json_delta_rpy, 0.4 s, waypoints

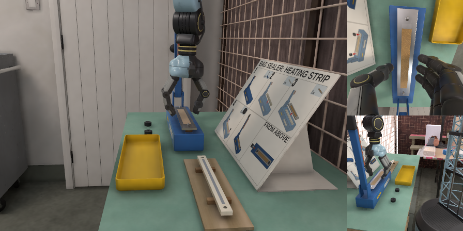R 681 -24 863, -2 2 -100, -76 65 3, 59, tips 0 -43 176, 30 40 178, 0 40 178, -30 40 178. Camera -19 -658 1094, 69 67 -27, 70 -71 2

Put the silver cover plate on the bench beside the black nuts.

{"arm": {"position": {"x": -0.4, "y": -1.2, "z": -21.5}, "rotation": {"roll": -1.2, "pitch": -1.3, "yaw": 0.0}, "thumb": {"thumb_x": 0.0, "thumb_y": 0.5, "thumb_z": 0.2}, "index": {"index_x": 0.0, "index_y": 0.2, "index_z": 0.0}, "middle": {"middle_x": 0.0, "middle_y": 0.4, "middle_z": 0.1}, "ring": {"ring_x": 0.0, "ring_y": 0.6, "ring_z": 0.0}}}
